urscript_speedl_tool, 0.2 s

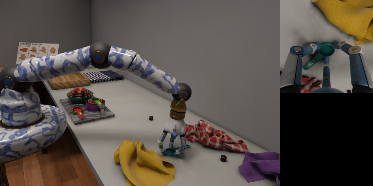R 148 485 698, -8 100 -5, -73 -2 68, 37, tips 0 -25 146, 23 13 146, -24 14 146. Base. Camera 503, 1 33 95, 100 -4 0

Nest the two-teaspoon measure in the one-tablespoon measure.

speedl(in_tool([0.008, 0.007, -0.052, 0.00, 0.00, 0.00]), a=5)
rq_move(214)
set_thumb([0.000, 0.000, 0.000])
set_index([0.000, 0.000, 0.000])
set_middle([0.000, 0.000, 0.000])
set_base([0.000, 0.000, 0.00])
